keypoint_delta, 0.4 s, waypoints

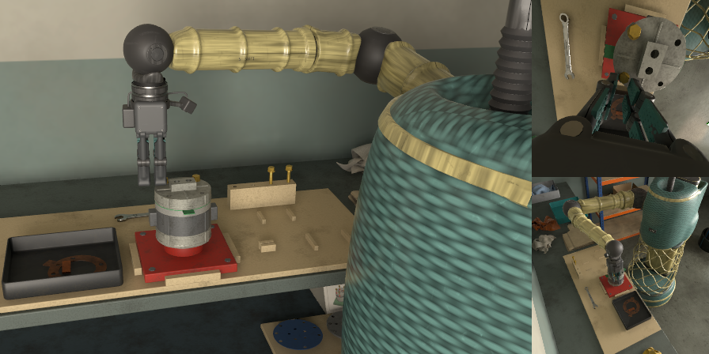R -197 464 1114, -1 100 0, 19 0 -98, 19. Base. Camera 642, 1 38 92, 100 -3 0

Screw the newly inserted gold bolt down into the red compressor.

R501500510517499490484499515 B500500500
